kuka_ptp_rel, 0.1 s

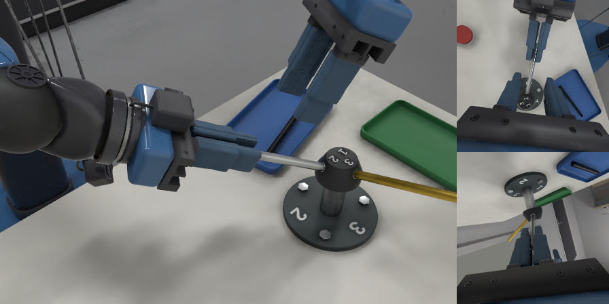R joints -12 27 47 70 -48 -84, 653 68 134, 41 81 -43, -87 49 9, 9. L joints 0 56 24 23 -89 62, 675 125 195, -15 -40 -91, -90 44 -4, 40. Torso joints 845. Camera 929 -185 498, -55 46 -70, 64 77 0

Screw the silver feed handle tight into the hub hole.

R: PTP_REL {A1 0.08, A2 0.02, A3 -0.10, A4 0.25, A5 -0.12, A6 11.78}
R: GRIP(6.5)
L: PTP_REL {A1 0.00, A2 -0.19, A3 0.41, A4 0.00, A5 -0.20, A6 0.09}
